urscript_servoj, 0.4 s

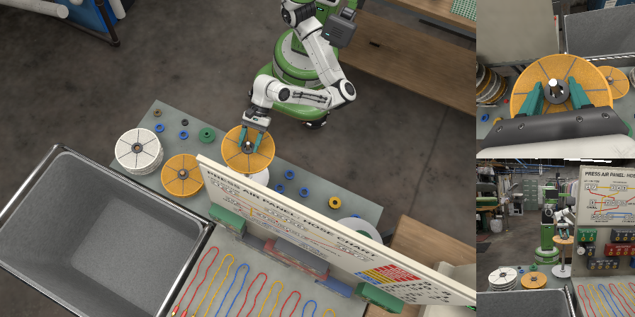R joints -57 70 61 116 -42 -88 137, 905 54 362, 79 6 -61, 7 -100 0, 49. Torso joints 383. Base. Camera 1382 263 1548, -33 -17 -93, -44 90 -1
servoj([-0.9990, 1.2261, 1.0653, 2.0178, -0.7355, -1.5395, 2.3916])
rq_move(123)
set_torso([0.383])
set_base([0.000, 0.000, 0.0000])

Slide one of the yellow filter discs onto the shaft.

servoj([-1.0512, 1.1171, 1.1823, 2.0383, -0.6251, -1.4518, 2.3950])
rq_move(150)
set_base([0.000, 0.000, -0.0001])
